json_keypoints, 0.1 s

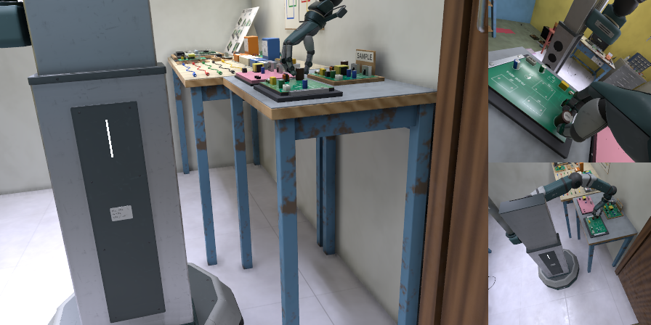R 103 -530 849, -11 0 -99, 2 100 0, 22, tips 15 28 124, 24 67 126, 6 63 124. Base. Camera -1087 -74 993, 93 -21 -31, -24 -97 -6
{"arm": {"points": [115.6, -529.9, 968.4, 102.1, -550.6, 849.1, 103.1, -508.4, 849.2], "thumb": [14.8, 27.7, 124.1], "index": [23.9, 66.6, 126.2], "middle": [6.0, 63.4, 124.4]}, "base": [0.0, 0.0, 0.000]}

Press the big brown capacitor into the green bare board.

{"arm": {"points": [115.6, -530.1, 979.9, 102.2, -553.4, 860.5, 103.3, -506.1, 860.6], "thumb": [15.1, 25.9, 124.2], "index": [23.9, 69.1, 126.0], "middle": [6.0, 66.8, 124.4]}}
